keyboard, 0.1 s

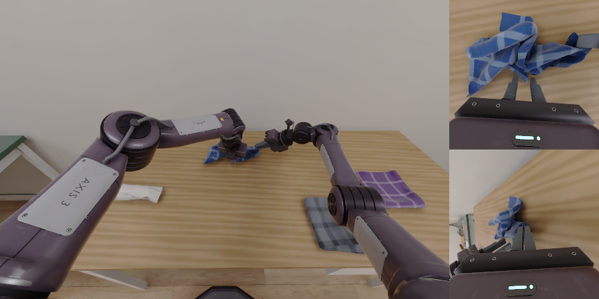R 162 554 569, -64 68 36, 73 68 2, 2. L 42 576 517, 10 94 32, 96 0 -30, 26. Base. Head 0 45. Camera 1443, 0 71 70, 100 0 0

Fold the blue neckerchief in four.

L> f2
